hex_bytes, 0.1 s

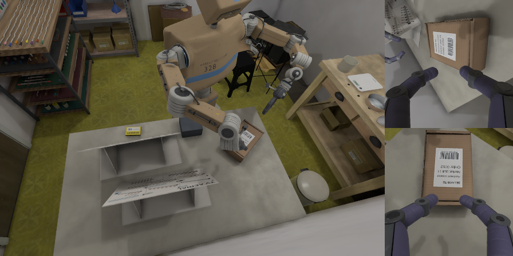R 266 800 414, 39 82 42, 73 -1 -68, 30, tips 0 -23 146, 0 23 147. L 439 805 606, -51 64 -57, 44 77 46, 30, tips 0 23 146, 0 -23 146. Base. Camera 973, 5 85 52, 100 -6 0

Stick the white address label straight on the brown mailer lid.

8027FE7F3800800800C43800800800800800800800800800800800800C31800800800800800800800800800
